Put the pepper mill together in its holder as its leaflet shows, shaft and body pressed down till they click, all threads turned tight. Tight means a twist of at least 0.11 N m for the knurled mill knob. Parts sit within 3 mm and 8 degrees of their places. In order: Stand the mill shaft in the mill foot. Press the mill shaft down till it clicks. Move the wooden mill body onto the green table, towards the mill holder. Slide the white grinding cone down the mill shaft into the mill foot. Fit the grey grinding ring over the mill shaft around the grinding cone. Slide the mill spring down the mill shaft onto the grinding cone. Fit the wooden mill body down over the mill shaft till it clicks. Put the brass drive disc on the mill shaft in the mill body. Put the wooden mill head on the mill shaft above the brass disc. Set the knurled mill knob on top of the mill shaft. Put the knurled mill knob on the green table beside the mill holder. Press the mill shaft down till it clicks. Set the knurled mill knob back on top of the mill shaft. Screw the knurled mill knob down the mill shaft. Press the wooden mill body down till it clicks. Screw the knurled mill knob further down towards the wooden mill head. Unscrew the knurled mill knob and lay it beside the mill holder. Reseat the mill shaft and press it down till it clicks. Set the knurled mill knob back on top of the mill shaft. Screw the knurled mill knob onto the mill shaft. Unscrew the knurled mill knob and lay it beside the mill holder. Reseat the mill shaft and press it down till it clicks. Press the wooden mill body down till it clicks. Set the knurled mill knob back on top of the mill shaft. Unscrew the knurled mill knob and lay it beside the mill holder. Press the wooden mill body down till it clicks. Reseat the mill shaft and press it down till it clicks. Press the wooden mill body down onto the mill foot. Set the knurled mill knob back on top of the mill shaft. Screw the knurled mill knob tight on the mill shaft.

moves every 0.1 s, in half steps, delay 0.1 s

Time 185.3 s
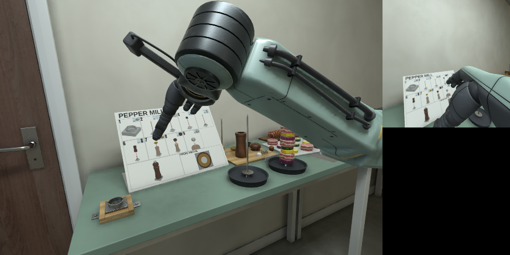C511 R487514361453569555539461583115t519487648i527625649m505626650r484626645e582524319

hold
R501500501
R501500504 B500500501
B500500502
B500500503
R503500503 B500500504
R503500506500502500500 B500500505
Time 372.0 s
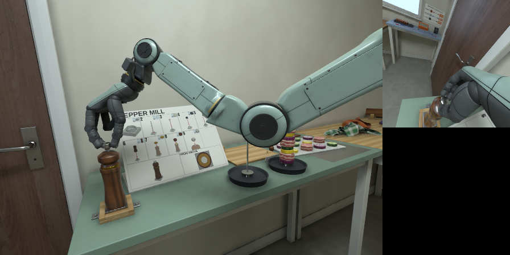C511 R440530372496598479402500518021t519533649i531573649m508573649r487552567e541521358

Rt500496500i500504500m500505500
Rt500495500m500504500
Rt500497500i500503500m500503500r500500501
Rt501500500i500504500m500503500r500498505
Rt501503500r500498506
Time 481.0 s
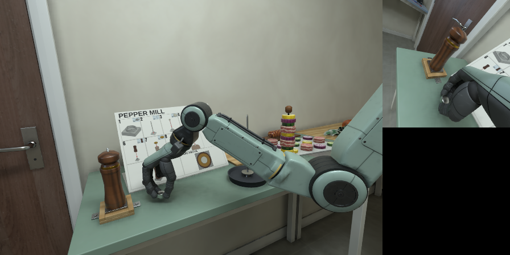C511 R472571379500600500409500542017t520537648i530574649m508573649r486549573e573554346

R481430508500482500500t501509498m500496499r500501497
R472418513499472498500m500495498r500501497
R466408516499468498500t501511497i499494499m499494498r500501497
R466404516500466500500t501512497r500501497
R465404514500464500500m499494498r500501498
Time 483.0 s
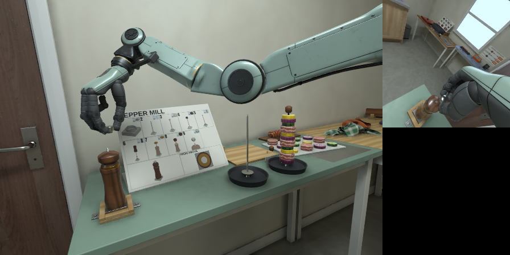C511 R442520374500600500432500427016t520538649i531574650m508572650r486552567e532497368

R492530491498488501500
R497526497
R500516500
hold
hold
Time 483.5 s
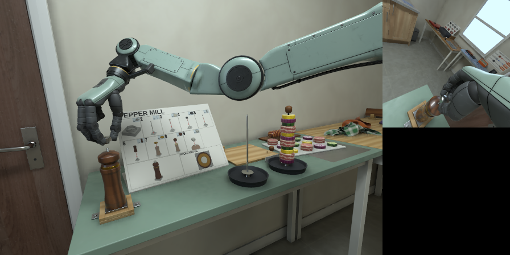C511 R441526372500600499438499422016t520538649i531574650m508572650r486552567e531495367

R500500500
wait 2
R500502500500496500500
R500506500500494500500
R500506500500492500500
R500508500500492500500
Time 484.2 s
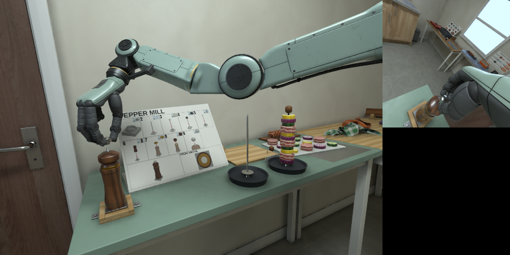C511 R440527372500600499440500420016t520538649i531574650m508572650r486552567e531493367

R499508498
R499508498501498502500
R500508500
R500508500500498500500
hold
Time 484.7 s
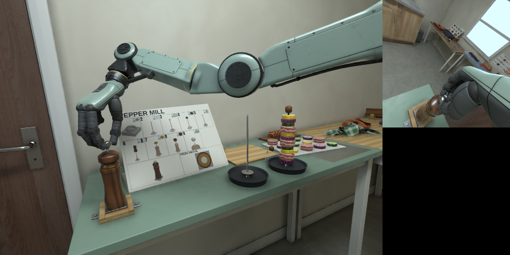C511 R440530372500600500443500418016t520538649i531574650m508572650r486552567e530493367

hold
hold
R500502500
R500504500
R500506500
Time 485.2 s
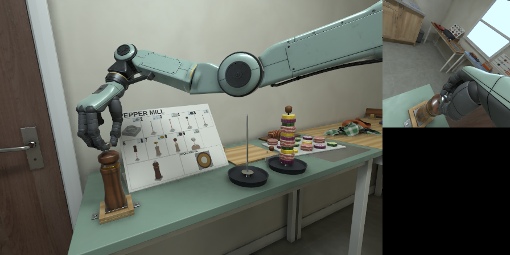C511 R440530372500600500443500417016t520538649i531573650m508572650r486552567e530493367

R500506500
R500508500
R500510500
hold
hold
hold
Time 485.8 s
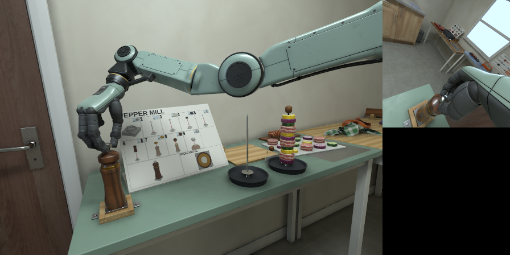C511 R440531372499600500443499418016t520538649i531573650m508572649r486552567e531493367

R500504500
R500498500
R500494500
R500492500
R500490500
R500490500
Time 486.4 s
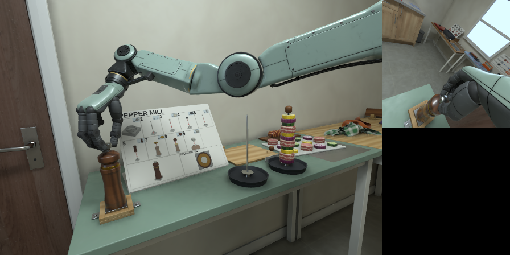C511 R440531372500600500443500418016t520537649i531573650m508572650r486552567e530493367

hold
hold
hold
R500502500
Ri498493498
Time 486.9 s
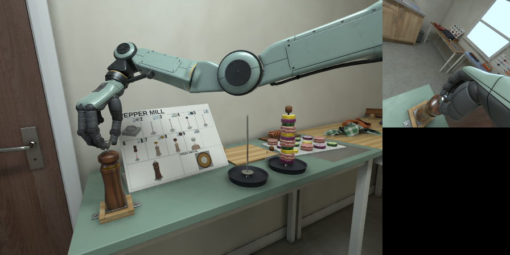C511 R440529372500600500443500418016t520538649i531573650m508572650r486552567e530492367

hold
Rt502516495i498491497m500493497r500500501
R501500502500506500500t503526491i498486495m500488495
R501502502500510500500t504533487i497482493m499485493
R503506500
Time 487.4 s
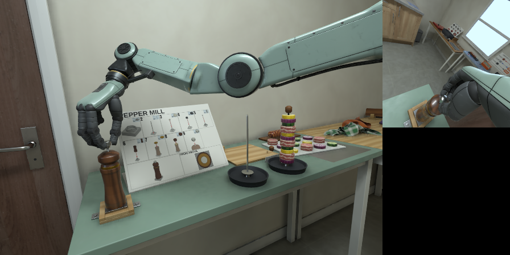C511 R440530372500600500441500419015t520538648i531573650m508571650r486552568e531493367

R502508499t504534486i496481492m499484492
R500508500r500500499
R500510500m500485493
R500510500
R501514502
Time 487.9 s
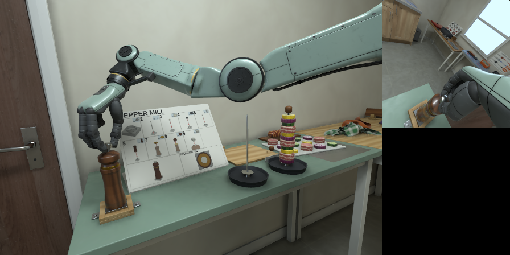C511 R440531372499600500440499420014t521538649i530573650m508570649r486552567e531496367

R501518502
R500520500
R500520500
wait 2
Rt502534486i498481493m499486494
hold
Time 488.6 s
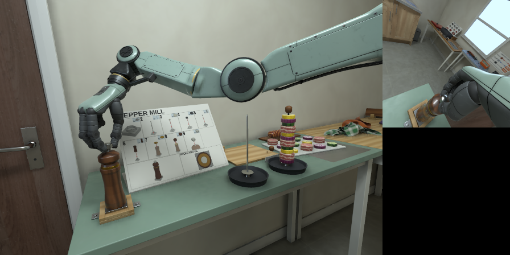C511 R440531372499600500440499420014t521539648i530573649m508570649r486552567e531496367

hold
R500518500
R500514500
R500510500
R500508500
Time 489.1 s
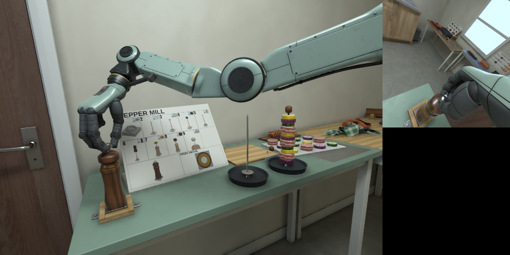C511 R440531372499600500440499420013t520539648i531573649m508570649r486552567e531496367

R501506502
R501504502
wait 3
R500502500
R500498500
R500496500
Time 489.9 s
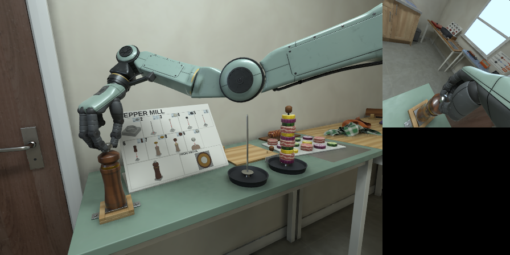C511 R440531372500600499440499420013t520539648i531573650m508570649r486552567e531496367

R500492500
Rt503531488i496482493m499487494
R502494499502500499500t502524492i497486495m500491496
hold
R500498500
